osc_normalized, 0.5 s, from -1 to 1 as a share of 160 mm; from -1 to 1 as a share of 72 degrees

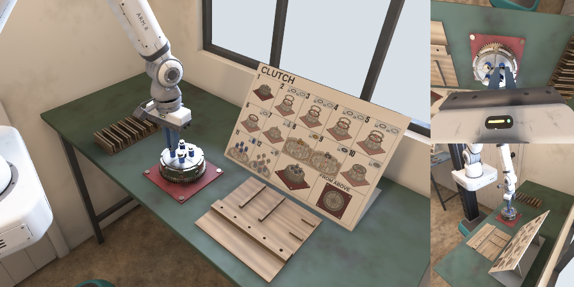R 498 -1 111, 0 0 -100, -37 93 0, 11. Camera 188 -643 672, 45 64 -62, 82 -57 1

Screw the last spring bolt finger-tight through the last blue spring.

[0.000, 0.000, -0.002, 0.000, 0.000, -0.828, 1.00]
